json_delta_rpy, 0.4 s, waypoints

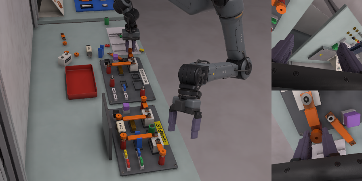R 144 -292 89, 0 0 -100, 93 -36 0, 25. L 363 505 237, 31 41 -86, -26 90 34, 94. Base. Camera 970 1166 1098, -41 -68 -61, -87 49 5

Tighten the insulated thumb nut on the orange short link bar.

{"right": {"position": {"x": 0.2, "y": -0.1, "z": -0.1}, "rotation": {"roll": 0.0, "pitch": 0.0, "yaw": -48.4}, "grip": 0.00}, "left": {"position": {"x": 0.1, "y": 0.1, "z": 0.2}}, "base": {"forward": 0.0, "left": 0.1, "turn_left": 0.0}}
